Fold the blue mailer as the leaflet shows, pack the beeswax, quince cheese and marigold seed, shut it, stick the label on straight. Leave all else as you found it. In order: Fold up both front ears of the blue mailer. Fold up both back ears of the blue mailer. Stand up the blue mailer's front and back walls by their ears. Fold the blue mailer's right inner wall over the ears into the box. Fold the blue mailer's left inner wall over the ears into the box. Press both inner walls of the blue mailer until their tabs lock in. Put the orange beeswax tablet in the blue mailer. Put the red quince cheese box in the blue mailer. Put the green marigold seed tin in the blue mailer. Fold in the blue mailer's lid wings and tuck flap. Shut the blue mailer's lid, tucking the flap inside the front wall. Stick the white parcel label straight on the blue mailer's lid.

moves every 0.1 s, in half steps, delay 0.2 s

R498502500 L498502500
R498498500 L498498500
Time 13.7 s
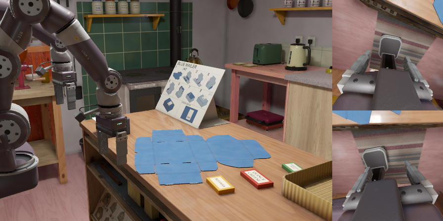C515 R460603491500600500563500422094e418494473 L407582562500600500563500422094e351491542

R498490500e498486499 L498490500e498488500
R500476498e500474500 L498478499e500474500
R500466498e500462500 L500466498e500462500
R498456499e495458497 L500456498e498458499
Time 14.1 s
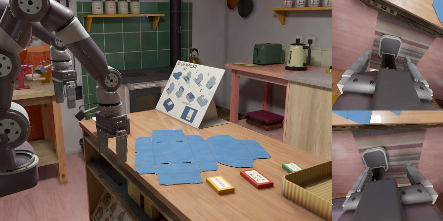C515 R460601491500600500563500422094e418493473 L407580563500600500563500422094e350491541

R498450500e491454496 L498450500e496456499
R498452500e493454497 L498452500e496454499
R498456500e496454499 L498456500e498454500
R498458500e498454499 L498458499e498454500
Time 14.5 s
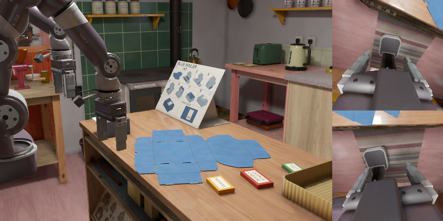C515 R460591491500600500563500422094e417485472 L407570563500600500563500422094e350482541

R500458500e500454500 L498460499e498456500
R500460498e500456500 L498460500e500458500
R498460499e498456499 L498460500e500458500
R498458500e496456499 L498458499e498454500
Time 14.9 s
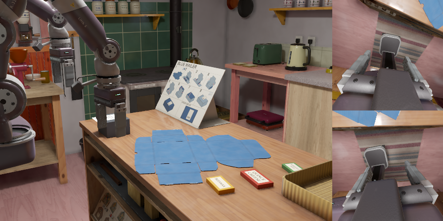C515 R460581491500600500563500422094e417475472 L407560562500600500563500422094e350472541

R498454500e498454499 L498454499e498452500
R498456500e498454500 L498456500e500454500
R498460500e500456500 L498460500e500458500
R500460500e500456500 L500460500e500458500
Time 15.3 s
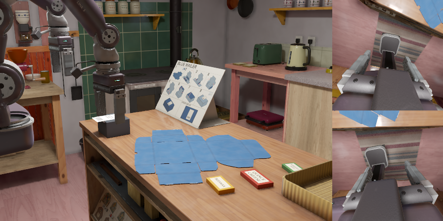C515 R460571491500600500563500422094e417465472 L407550562500600500563500422094e350462541

R500460498e500456500 L500460500e498458500
R498466499e502458501 L498466499e500460500
R498478499e507466503 L498478499e502466501
R498490500e504480501 L498490500e502480501
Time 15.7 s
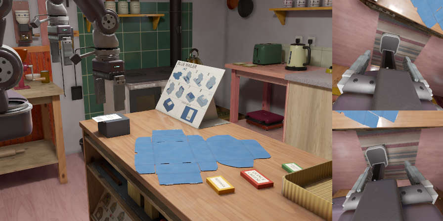C515 R460563491500600500563500422094e417456472 L407542563500600500563500422094e350453541

R498498500
hold
hold
hold
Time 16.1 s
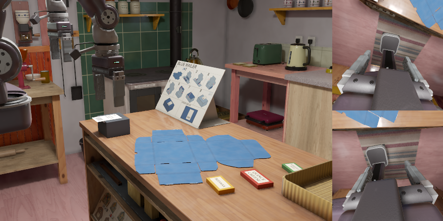C515 R460561491499600500563500422094e419451473 L407540563499600500563500422094e351449542

B502500499
B509499496
B521496490
B534494484
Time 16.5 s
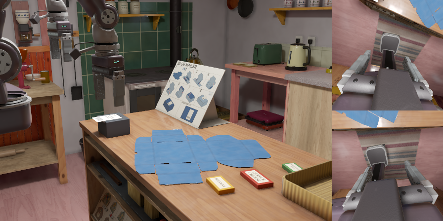C515 R460560490500600500563500422094e418452473 L407539563500600500563500422094e351449542

B545492480
B553490476
B557489474
L500500498 B558489473
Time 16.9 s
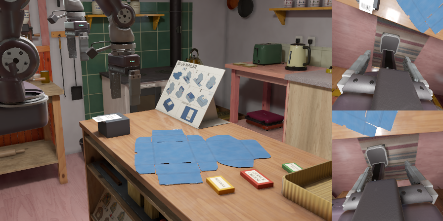C515 R474560493500600500559500419094e430452477 L425539568500600500559500419094e365449549

B556490474
B551491476
B542492480
B531494485
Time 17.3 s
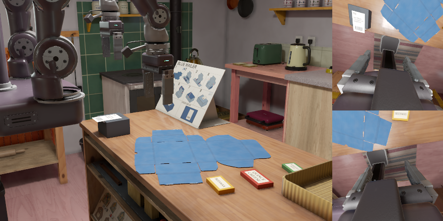C515 R497560496499600500552500415094e450451483 L454539574499600500552500415094e391449559

B518497492
hold
hold
hold
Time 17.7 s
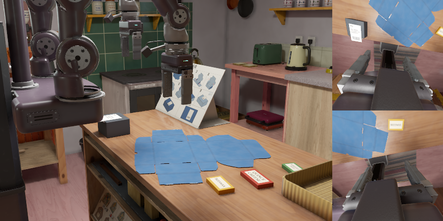C515 R508561496499600500549500413094e462451485 L468539576499600500549500413094e407449564

hold
hold
hold
hold
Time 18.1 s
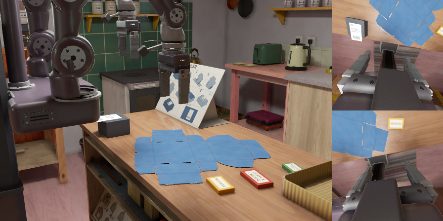C515 R506560496500600500549500413094e462451485 L466539576500600500549500413094e407449565

hold
hold
hold
R491514506500490500460 L500518510500516500460
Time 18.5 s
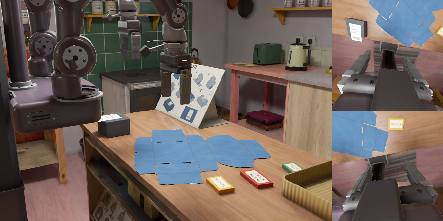C515 R506560496499600500549500413094e462452485 L466539576499600500549500413094e407449565

R486526511500480500460 L505536521500532500460
R482530512500476500460 L505544528500538500460
R482528512500476500460 L505542528500538500460
R480528513500478500460 L502540526500538500463
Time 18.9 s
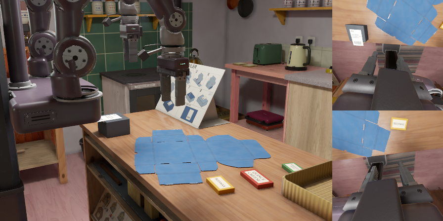C515 R505564497500600500557500418054e463452486 L467544579499600500535500406054e410449566

R480528513500478500500 L502540524501538498500
R480530513500476500500 L504542524501538498500
R480530513502476500500 L504542524502538500500
R482528512502478500500 L504540526502538500500
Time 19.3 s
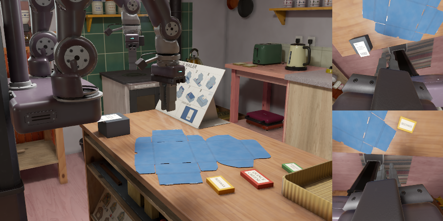C515 R501570500499600499570500429012e466454489 L468553584500600499507499400012e416451569

R482528512500478500500 L504540526500538500500
R482530512500476500500 L504542524500538500500
R480530511500476500500 L504542524501538498500
R482528510501478498500 L504540524501538498500
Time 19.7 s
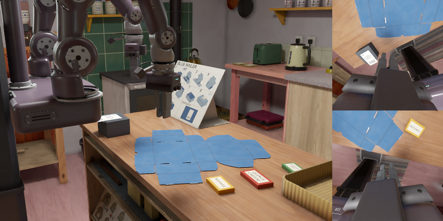C515 R497576503499600499582500442012e469456492 L469561590499600499478499402012e423455573

R480528511502478500500 L502540524502538500500
R480528513500476500500 L502540526502538500500
R480530513500476500500 L504542526500538500500
R482530512500478500500 L504542526500538500500
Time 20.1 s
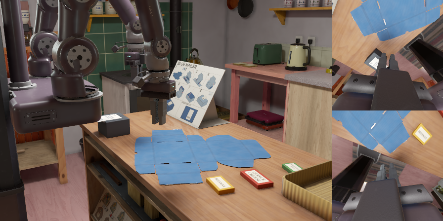C515 R494582506500600500590500457012e472459495 L470570595499600500451500413012e429459577

R480530513500478500500 L504540524501538498500
R482528512502476500500 L502540524501538498500
R480528511502476500500 L504540524502538500500
R482528510500476500500 L504540524502538500500
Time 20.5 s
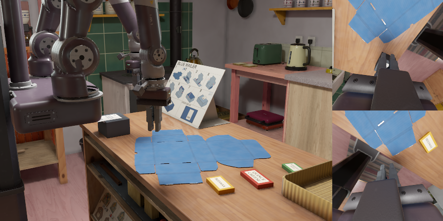C515 R490588509500600499596500474012e475463500 L472579601500600499429500430012e435464582

R482530510500478500500e500522518 L504540524502536500500e513514511
R482534512500478500500 L502542524500536500500e523528525
R480538511500476500500 L504542526500538500500e523530527
R482548510500478498500e529538543 L504544526502538500500e523532527
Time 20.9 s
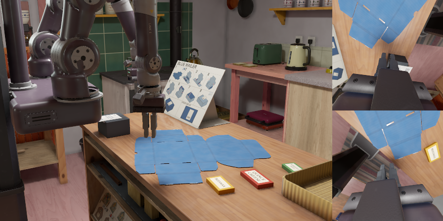C515 R487594511500600500600500491012e478468505 L473588606500600500412500453012e440470587

R485558508500482498500e538548547 L504550524502538500500e521538526
R490562502502486500500e535556537 L504566526500536498500e524550531
R493566497502492500500 L504586524500530498500
R497566495 L500598518502518500500
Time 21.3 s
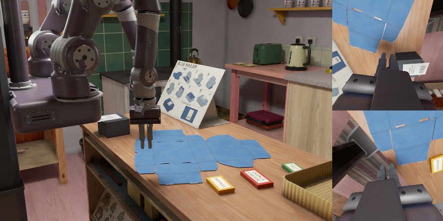C515 R483605513500600499600500506012e483477514 L474598612500600500402499480012e445478593

R498562492 L498598511502508500500
R499538494 L499562502
R497514497 L498522499
hold
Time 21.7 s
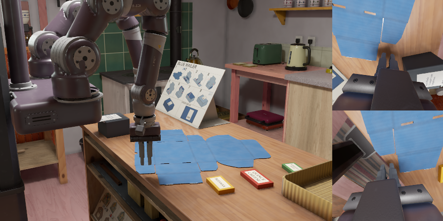C515 R483618513500600499600500509012e490491519 L474618615499600499400499492012e452494601

hold
hold
hold
R500502500
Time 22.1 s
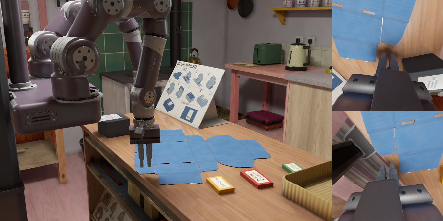C515 R483619512500600500600500509012e491493519 L474618615500600500400500492012e452497601

R500502500 L500502498
hold
hold
R499518496500496500500 L498518500500504500500
R499534494500492500500 L499534502500508500500
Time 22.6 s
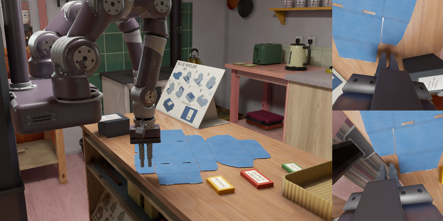C515 R483619513500600500600500509012e491493519 L474619615500600500400500491012e453497601

R497540495500492500500 L501540504502510500500
R497538497500492500500 L501538504502510500500
R497530497 L498530500
R498520499 L498520499500502498500
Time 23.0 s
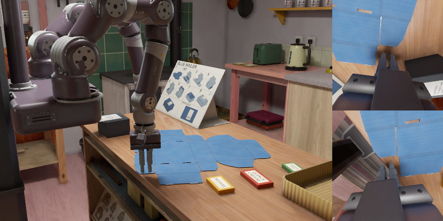C515 R483624512500600500599500513012e493499520 L474624616500600500400500496012e454502602

R498516500 L500516498
R498514500 L500514498
R500510500 L498510499
hold
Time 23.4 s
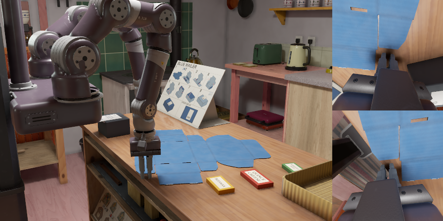C515 R483629512500600500599500515012e494504521 L474629616500600500400500499012e455506603

hold
R498510509 L499508488
R498510519 L499508480
R497510523502498500500 L499510478
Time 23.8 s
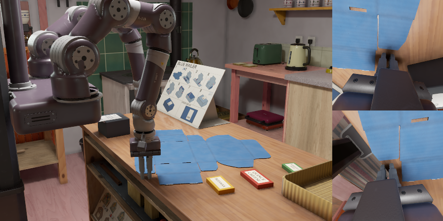C515 R483629512500600500599500515012e494504521 L474630616500600500400500499012e455507603

R497510523 L500510482
R496510519 L498510482
R500510518 L496510484498498500500
R503510522502494500500 L486510491498494500500
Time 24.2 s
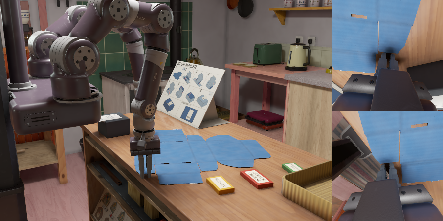C515 R482629514500600499599500515012e492504524 L475630613500600501400500500012e456507601

R509510529504490499500 L474510494498490500500
R523510529504482501500 L461510493496484501500
R542510529506474499500 L450510487494478501500
R569510523507470496500 L450510473494474501500
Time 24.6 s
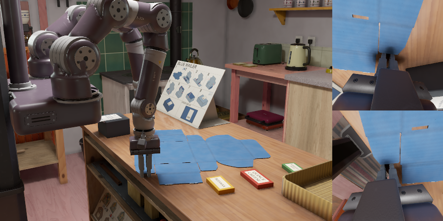C515 R482629515499600498599501517012e491504526 L474630613501600502400501495011e456506601

R587510512507466496500 L458512452495470503500
R591510503507470496500 L469512438495472505500
R579510494506474499500 L475512428496476507500
R558510492504480499500 L485512436496484509500e513506466
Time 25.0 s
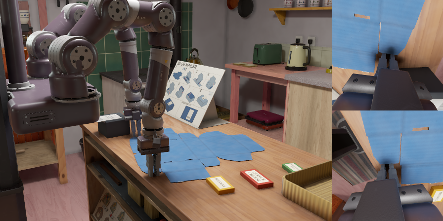C515 R491629516499600498593502537012e497503520 L465629611504600502403504475011e453504602

R498504492500502500500 L509500496502500500500 B500500500
L513500503501500498500
L513500503
R494504501500502500500
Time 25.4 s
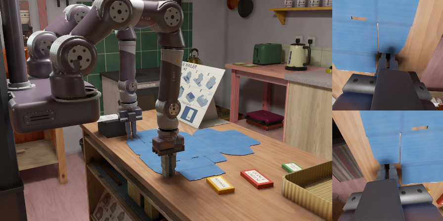C515 R501629516500600499588501547013e500503516 L461629606503600504405504468012e455503601

R496504499
hold
R502504500500498500500 L496504499497498503500
R508506500502496500500 L490506500493496506500
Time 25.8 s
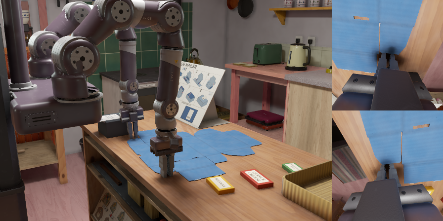C515 R500629515500600499590501544012e500503516 L463629607504600503405504468012e454503601

R508508500502496500500 L490508500495498505500
R508510500 L494508501
R502510501 L497508497
R501510506 L501508494500500500500
